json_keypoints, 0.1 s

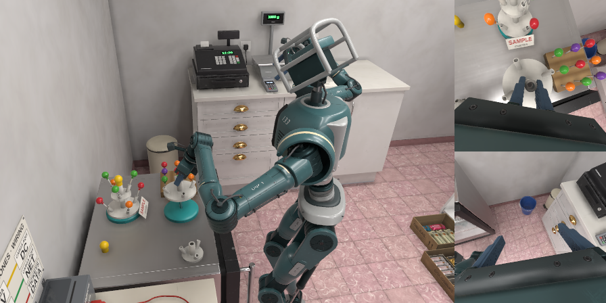R 203 -576 348, 66 -9 -75, 18 -94 27, 110. L 489 160 151, 45 -7 -89, -16 -99 0, 21. Base. Camera 110 1180 943, 16 -84 -53, -98 -20 1
{"right": {"points": [123.7, -565.3, 438.1, 190.9, -514.9, 330.6, 214.2, -637.8, 366.2]}, "left": {"points": [434.7, 167.9, 257.9, 485.6, 139.3, 151.0, 492.0, 180.0, 151.1]}, "base": [0.0, 0.0, 0.000]}

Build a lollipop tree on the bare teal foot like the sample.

{"right": {"points": [123.6, -565.4, 438.0, 190.8, -515.1, 330.5, 214.0, -637.9, 366.0]}, "left": {"points": [434.6, 168.2, 221.2, 486.1, 143.2, 114.4, 491.3, 176.4, 114.4]}, "base": [-0.2, 0.0, 0.000]}
